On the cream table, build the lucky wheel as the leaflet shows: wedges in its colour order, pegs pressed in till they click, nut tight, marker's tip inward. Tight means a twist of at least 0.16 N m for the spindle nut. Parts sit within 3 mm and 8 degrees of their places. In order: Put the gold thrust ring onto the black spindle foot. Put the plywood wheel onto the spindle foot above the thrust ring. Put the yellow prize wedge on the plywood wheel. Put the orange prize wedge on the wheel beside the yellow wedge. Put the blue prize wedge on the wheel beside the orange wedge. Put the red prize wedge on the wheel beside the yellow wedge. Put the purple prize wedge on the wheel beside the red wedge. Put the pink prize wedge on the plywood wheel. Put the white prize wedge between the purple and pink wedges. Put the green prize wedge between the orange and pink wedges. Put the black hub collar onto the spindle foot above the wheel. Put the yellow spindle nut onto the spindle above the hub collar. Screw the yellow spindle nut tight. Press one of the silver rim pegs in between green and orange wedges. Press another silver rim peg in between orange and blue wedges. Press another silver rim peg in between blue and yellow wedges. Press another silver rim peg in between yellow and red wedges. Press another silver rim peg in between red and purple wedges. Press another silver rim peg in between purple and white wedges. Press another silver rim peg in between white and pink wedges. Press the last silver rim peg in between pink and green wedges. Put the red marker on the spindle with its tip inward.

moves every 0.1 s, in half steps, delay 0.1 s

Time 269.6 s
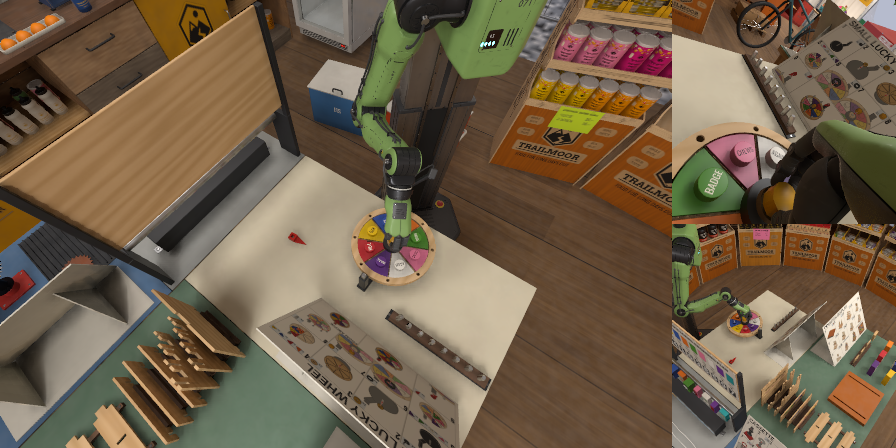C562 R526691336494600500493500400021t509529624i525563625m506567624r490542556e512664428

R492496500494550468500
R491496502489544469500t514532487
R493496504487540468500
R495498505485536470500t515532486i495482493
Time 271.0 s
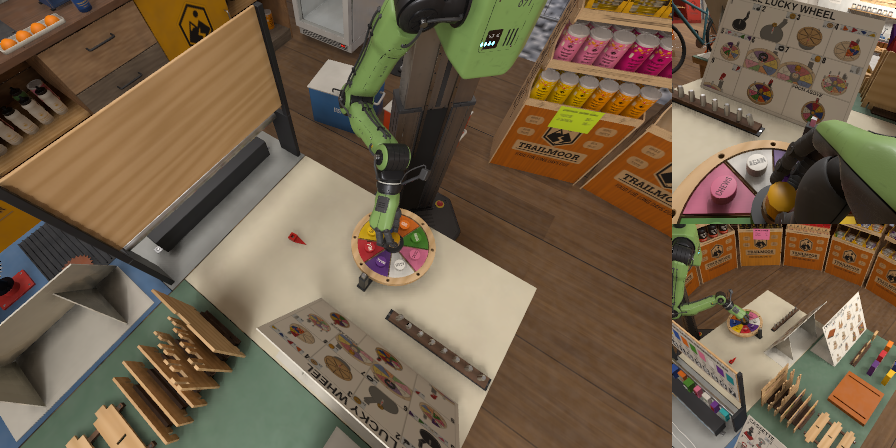C562 R526691336530593480445500417024t506528623i527566626m506569625r490543556e503659437

R500496500t501497500i500504500m500504500
R500494500t505487501i499513499m500512501r500498504
R500482500500502500500t508485501i498511499m501510500r500497506
R501470496500502502500t506491501m501504500r500498507
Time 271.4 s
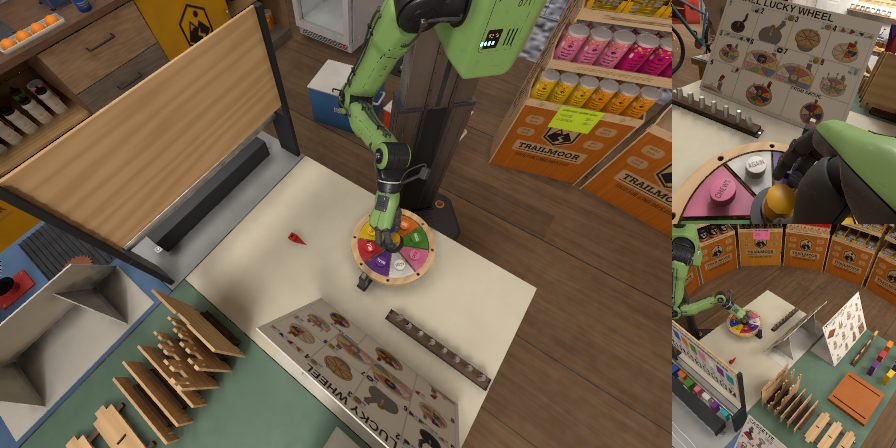C562 R525690336530593480444500417041t509520623i526576626m506578625r490542558e502659437

R503468470501500506500t504498501i499501500r500499505
R507474438502496509500i499500500r500500504
R509486412503490513500
R510494400504484515500
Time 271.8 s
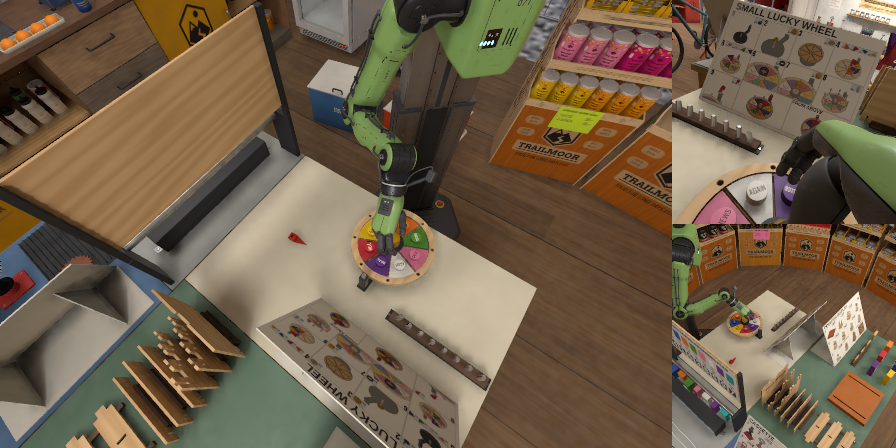C562 R526683327526595481445498416049t515515625i524579625m507579625r490540565e505662428

R509498395504482517500
R507500397504480517500
R507500397504478517500
R509498397504476517500
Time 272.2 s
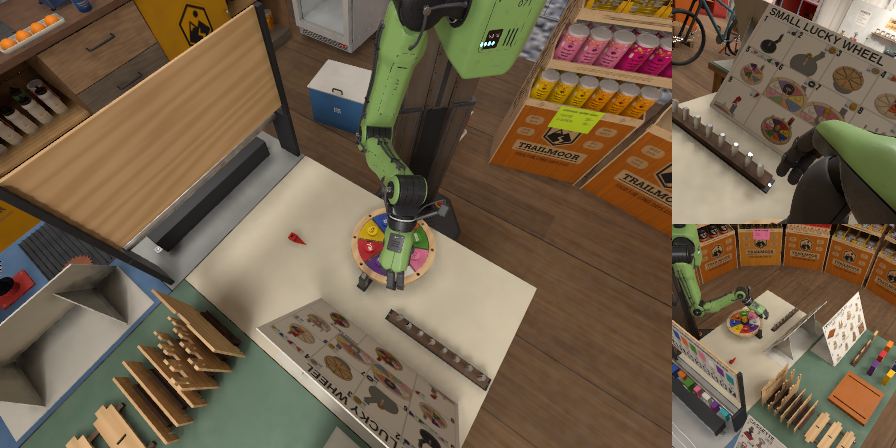C562 R527684305516598488459495409049t515515625i524579625m507579625r490540566e515664404

R509498395502476517500
R507500397500476516500
R507502397500474516500
R508500399500474516500
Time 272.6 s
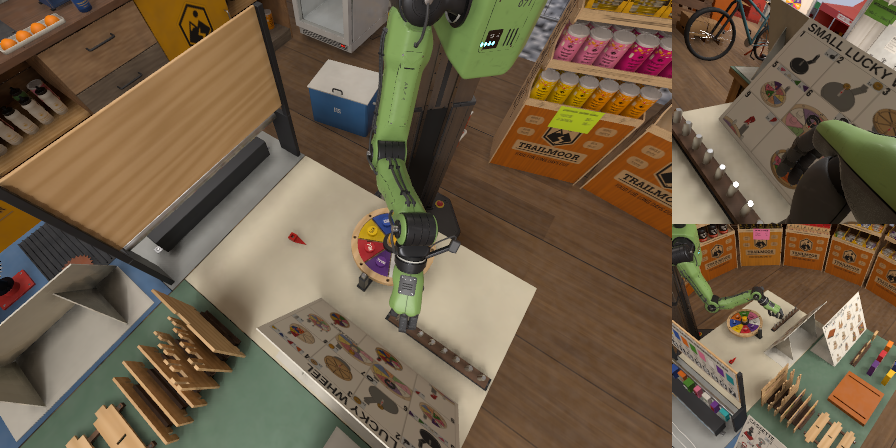C562 R529684282505600492477494403049t515515625i524579625m507579625r490540566e522659383

R508500401498476516500
R506500407498478516500
R504502425497482512500
R504502443498486510500
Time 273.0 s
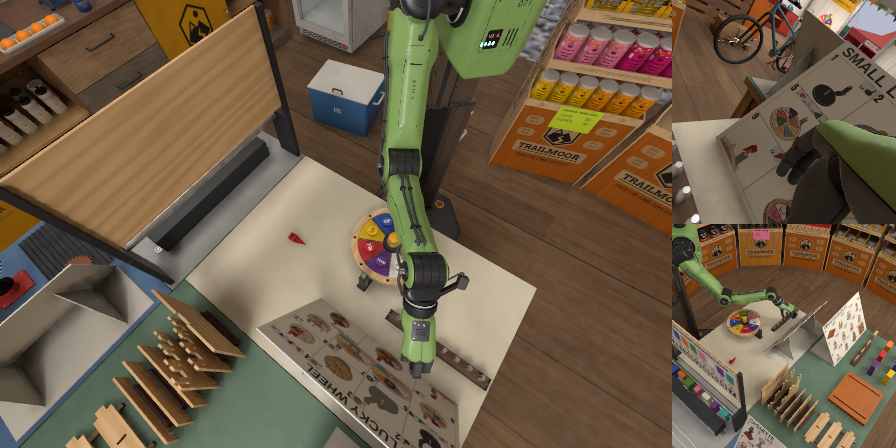C562 R530683262495600493495493400049t515515625i524579625m507579625r490540566e527648364

R501502463499490506500
R501498478497494503500
R500500492
hold
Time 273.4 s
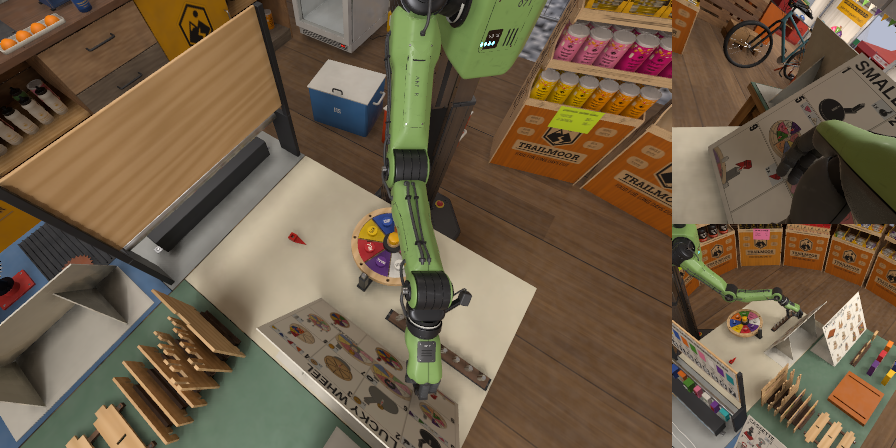C562 R531684254491599491502492400049t515515625i524579625m507579625r490540566e529641356

hold
hold
R500500500 B500500501
B500500511
B500500528
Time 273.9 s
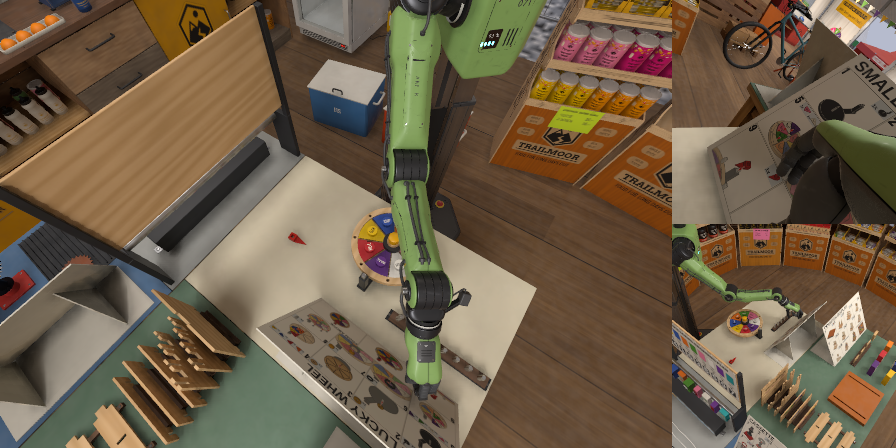C562 R530684254491599491502491400049t515515625i524579625m507579625r490540566e529641356

R504500499 B500500545
B500500555
R504500499 B500500555
B500500547
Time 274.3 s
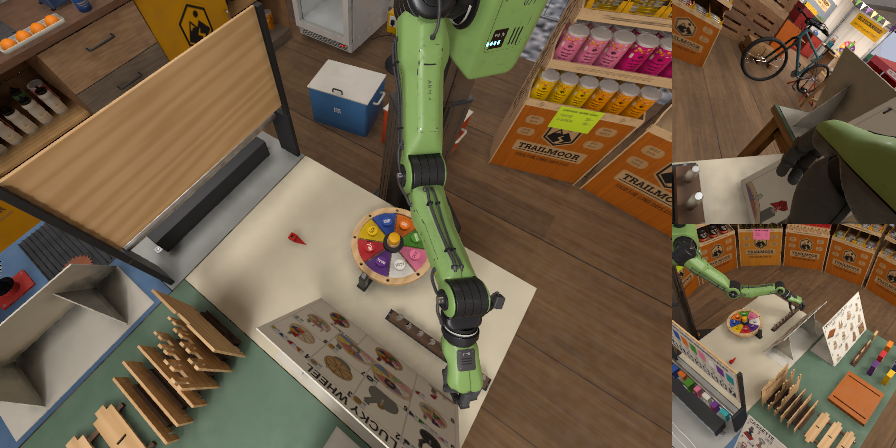C562 R553684250493599490514491401049t515515625i524579625m507579625r490540566e539641351

B500500530
R496500500
R494500499
hold
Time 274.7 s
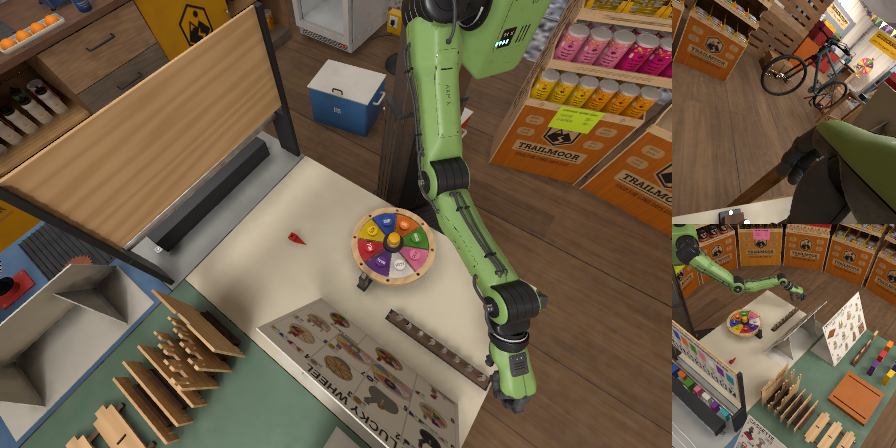C562 R572684249493599489523491403049t515515625i524579625m507579625r490540566e548641348

hold
hold
R504518502t500502499i500499500m500499500
R503538504t500505499i500495500m500496500
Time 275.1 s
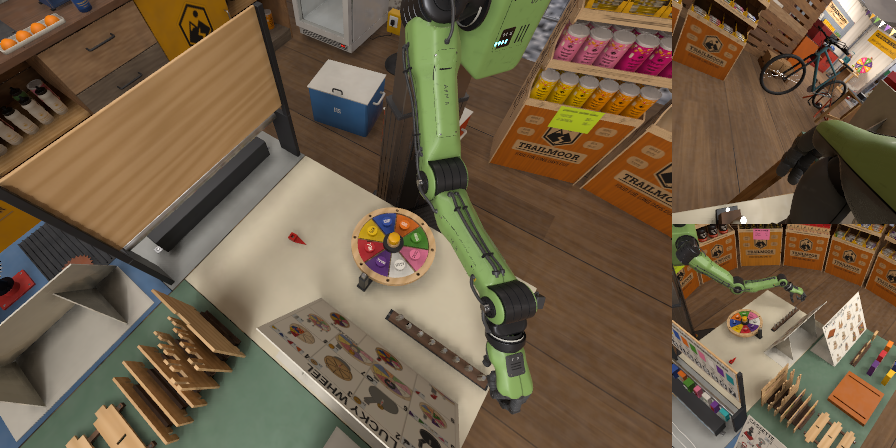C562 R570684249493599489523491403049t515515625i524579625m507579625r490540566e547641348

R503558504500498500500t500505500
R505566504500496500500i500495500m500496500
R505558504t500503500i500496500m500496500
R503546504t500504500i500496500m500496500
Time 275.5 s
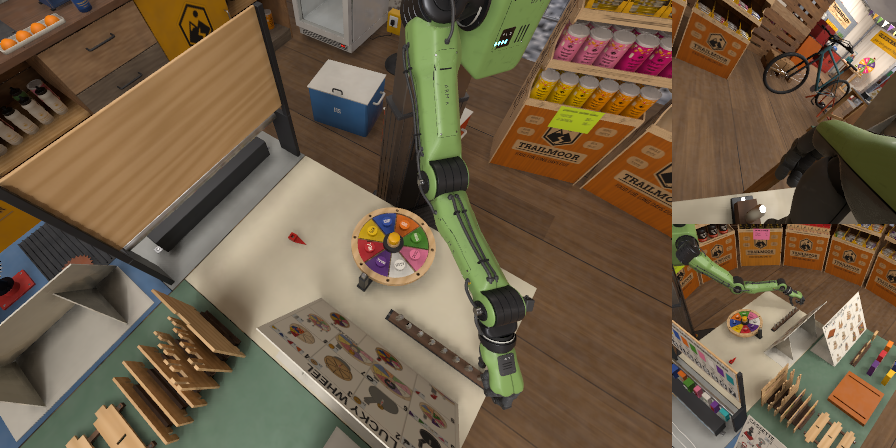C562 R571695250493599490524492403039t515520624i524574625m507575625r490540566e548641348

R502534501t500504500i500496500m500496500
R500526500t500504500i500496500m500496500
R500512500t500504500i500496500m500496500
R500504500t500504500i500496500m500496500
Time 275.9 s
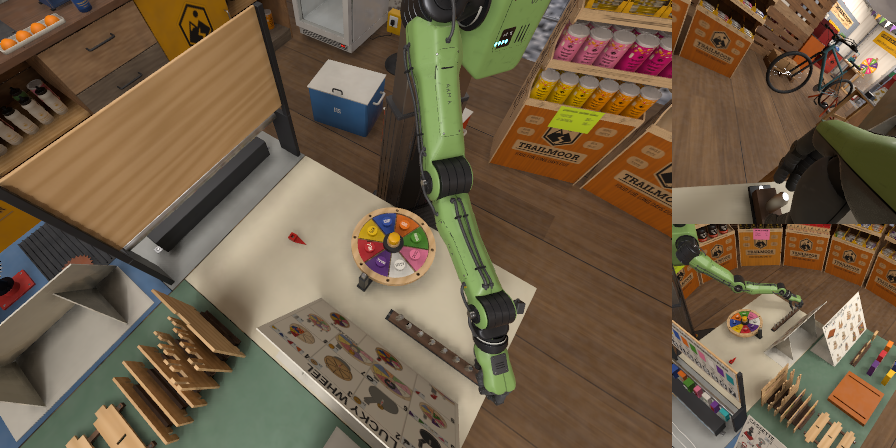C562 R571703250494599490525491404030t515524624i524569625m507569625r490540566e549639347

Rt500504500i500496500m500496500
R500498500499498502500t500504500i500496500m500496500
Rt500504500i500496500m500496500
R500500500500500500500t500504500i500495500m500496500
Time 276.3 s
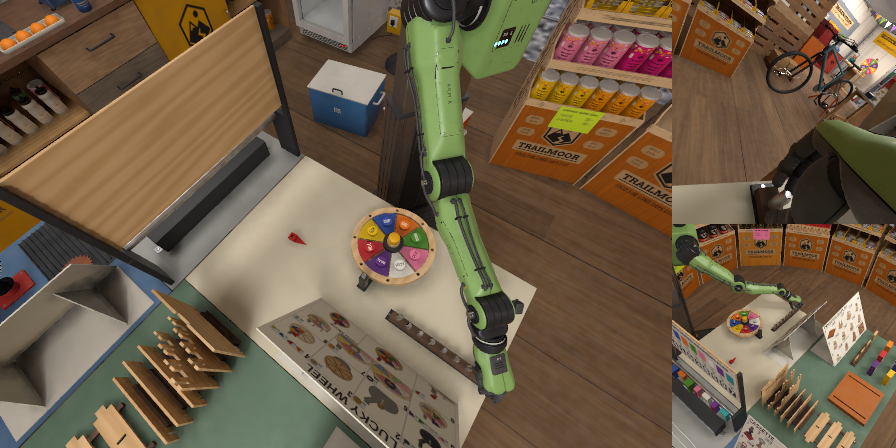C562 R571704250494599489526491404020t515529624i524564625m507564625r490540566e549639347

Rt500504500i500495500m500496500
Rt500504500i500495500m500496500
Rt500504500i500496500m500496500
Rt500504500m500496500
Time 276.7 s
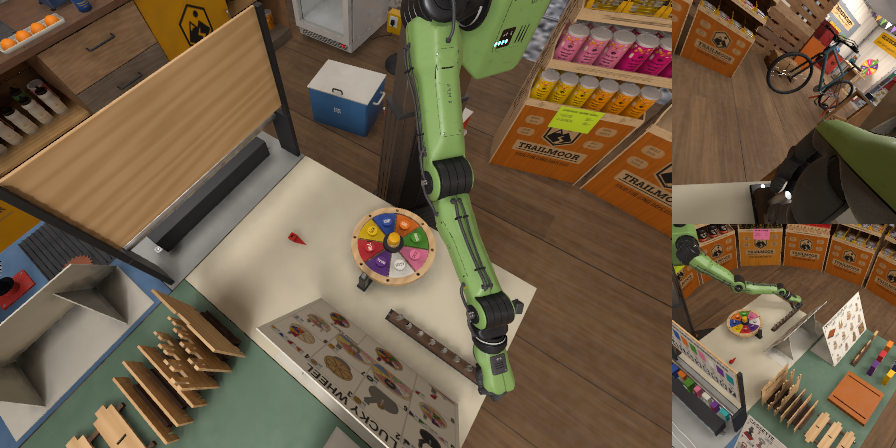C562 R571704250494599489526491404010t515534624i524558625m507559625r490540566e549639347

Rt500503499m500499499
R500498500t500506498i499498499m499498499r500500497
R500488500
R499476502t500507498i499496499m500495499r500500497
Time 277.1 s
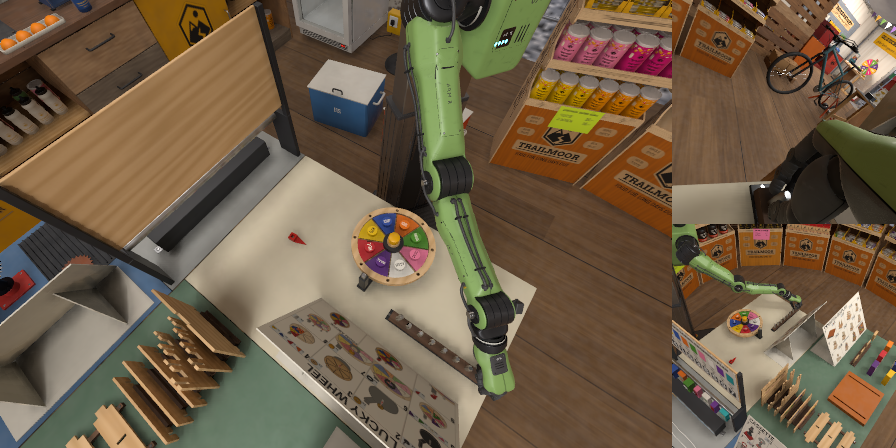C562 R571704250494599489526491404006t516536624i524556625m506558625r490540565e549639347

R500470513498500499500r500500497
R501470530
R502478555498498499500r500500497
R502488574498496499500t500508498m499496498r500501497
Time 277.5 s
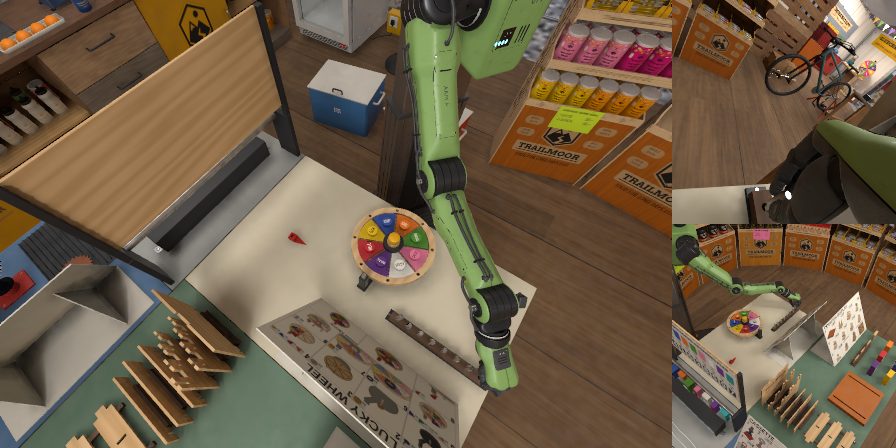C562 R571698253494599488525490404005t515536624i523555625m507557626r490540561e548645352

R498494590500496500500t500509497m499495497
R497494598500496500500r500501498
R495494607500496500500r500501498
R492494607500496500500i499496498
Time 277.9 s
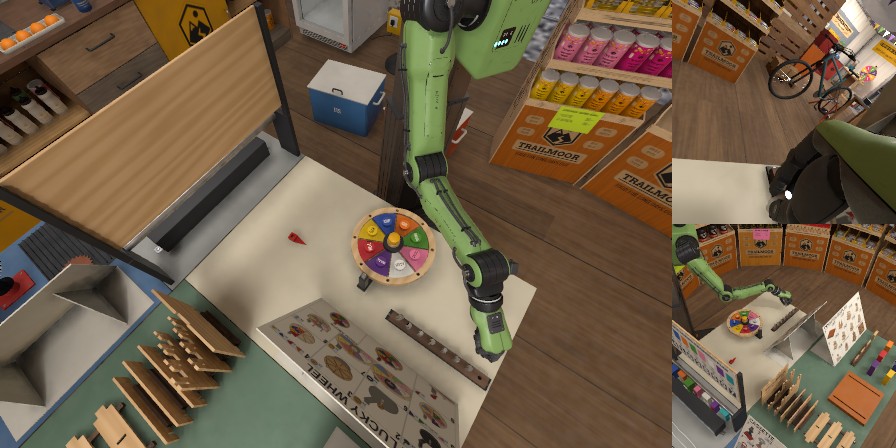C562 R571695271494599487528489405004t515537624i523555625m506557625r490541558e543657369

R490492608500496500500r500501499
R485492608500496500500
R481494608
R479494608503498499500
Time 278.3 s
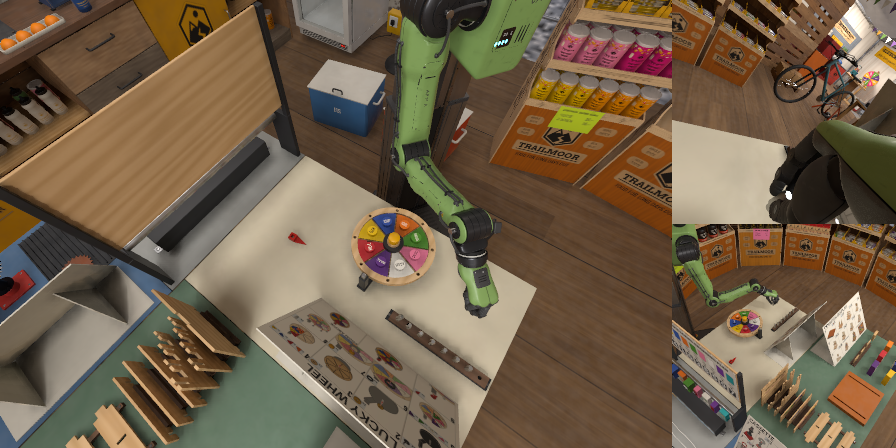C562 R569693294495599486531488406004t515537624i523554625m506557625r490543556e537665390

R475494606
R471494606
R466494603
R464496602502500501500
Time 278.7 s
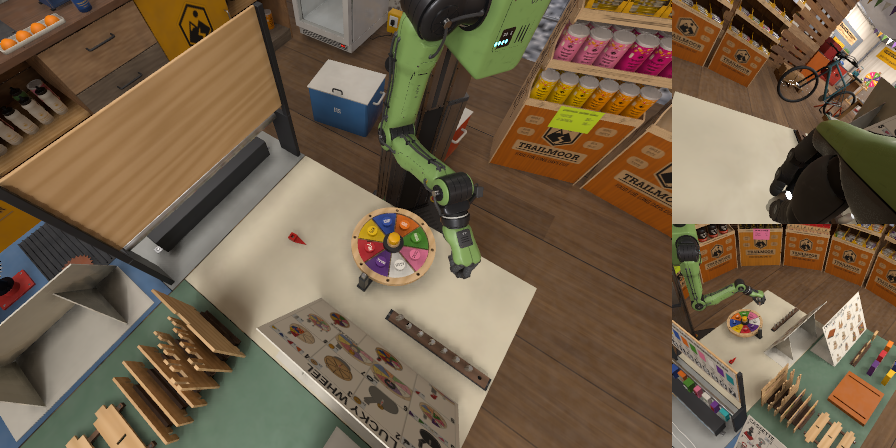C562 R563692318496599486532488406004t515537624i523554625m506557625r490543556e530667412

R461498599
R458498595
R462500584504498502500
R467502568
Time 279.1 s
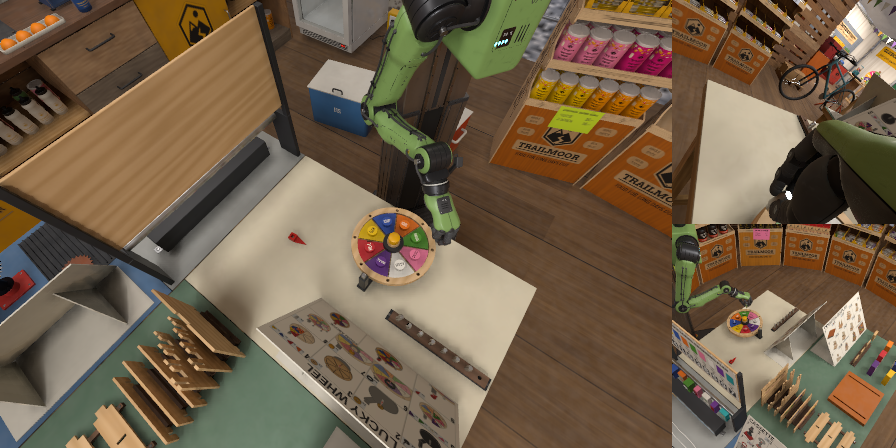C562 R554691342496599487532489406004t515537624i523554625m506557625r490543556e514659436

R476506549502498501500t500507498i500498500
R486508529502498501500t500506499i500499500m500496499
R494506513
Ri500498499r500500501
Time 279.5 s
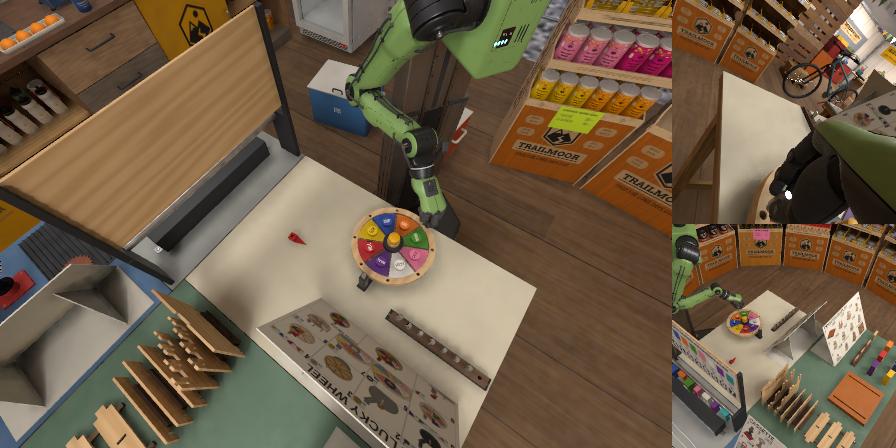C562 R549692351495599488534491406005t515536624i524555625m506557625r490543556e507654443

Rm500496498
hold
hold
Rt499505498i499499500
